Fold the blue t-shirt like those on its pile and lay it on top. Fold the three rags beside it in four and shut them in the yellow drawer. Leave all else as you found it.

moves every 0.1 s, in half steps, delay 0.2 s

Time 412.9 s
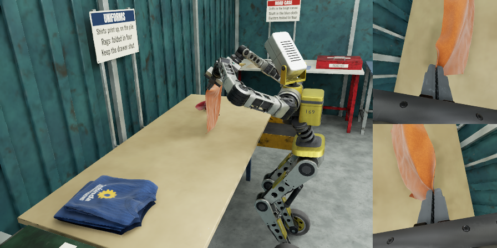C522 R551617735435575488426441533002e638615775 L525618675466575557574559467001e552600577

hold
hold
hold
hold
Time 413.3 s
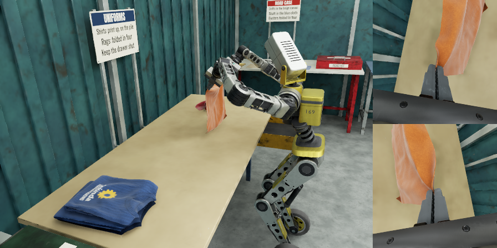C522 R551618735435575488426441532002e638615775 L525618675466575557574558467001e552600577

hold
hold
hold
hold
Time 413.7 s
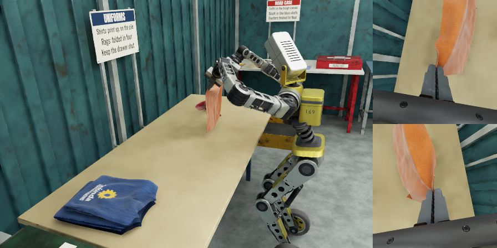C522 R551618735435575488426441532002e638615775 L525618675466575557574558467001e552600577

hold
hold
hold
hold
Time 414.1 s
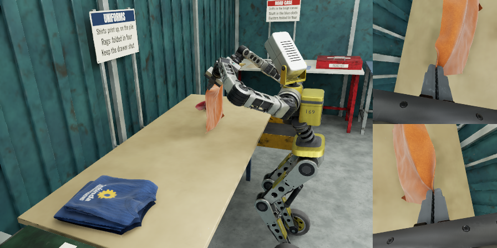C522 R551618735435575488426441532002e638615775 L525618675466575557574558467001e552600577

hold
hold
hold
hold
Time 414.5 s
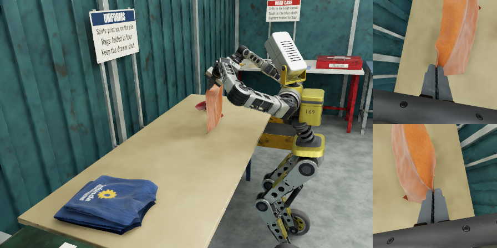C522 R551618735435575488426441532002e638615775 L525618675466575557574558467001e552600577

hold
hold
hold
hold
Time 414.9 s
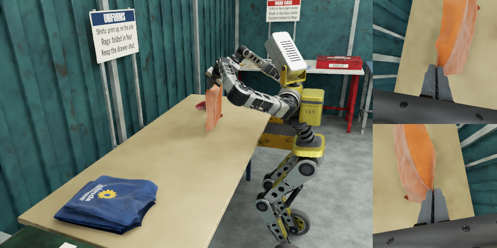C522 R551618735435575488426441532002e638615775 L525618675466575557574558467001e552600577

hold
hold
hold
hold
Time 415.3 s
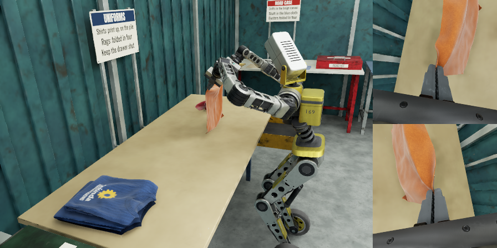C522 R551618735435575488426441532002e638615775 L525618675466575557574558467001e552600577

hold
hold
hold
hold
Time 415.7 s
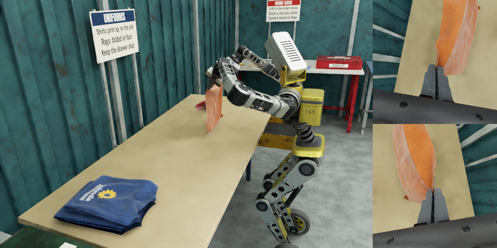C522 R551618735435575488426441532002e638615775 L525618675466575557574558467001e552600577

hold
hold
hold
hold
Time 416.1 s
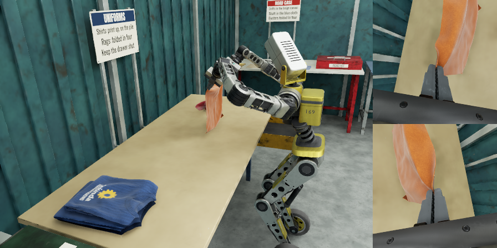C522 R551618735435575488426441532002e638615775 L525618675466575557574558467001e552600577

hold
R500518502500502496500 L500518500498498500500
R500538502499502494500 L500538500496496498500
R498548502501502494500 L500548500494496497500
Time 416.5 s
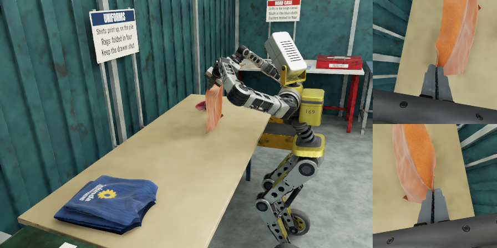C522 R552619735436576488426442533002e638615775 L525619675466575556574558467001e552600577

R500546500501502494500 L502546498494496497500
R510542497499502492500e511508505 L510542495493498495500
R519540492497502490500 L517538492495500492500
R523536492495500490500 L523538490495500488500e501506492
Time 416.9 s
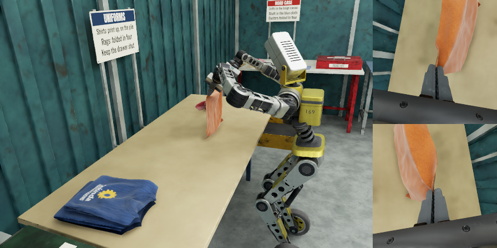C522 R552629735440579489423446534002e639618776 L525629675466579552577555466001e551603577

R523538490495500488500 L525538487495500488500e503502492
R527534489495500486500 L527534487495500488500
R531530487495500486500 L531530487495500486500
R533528487495500486500 L533530487495500486500
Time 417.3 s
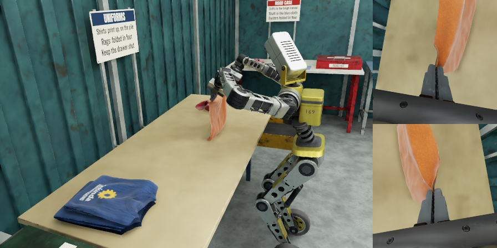C522 R557637732446583487419453536002e642620777 L531637672473583549581547464001e551604575

R533528487495500486500 L531528487495500486500
R531528485493500487500 L531528487495500486500
R531528485493500487500 L531528487495500486500
R533528487495500486500 L533528485493500487500
